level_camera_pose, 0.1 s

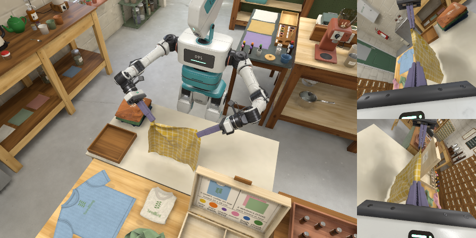R -134 877 739, 60 51 -61, -31 -56 -77, 2. L 103 877 642, -86 51 -2, 31 55 77, 2. Base. Camera 2018, 0 76 64, 100 0 0
R466719435560551439469444423002 L526719410414551498531555577002 B500500500

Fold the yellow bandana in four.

R466719435560551439469444423003 L526719411414551498531555577003
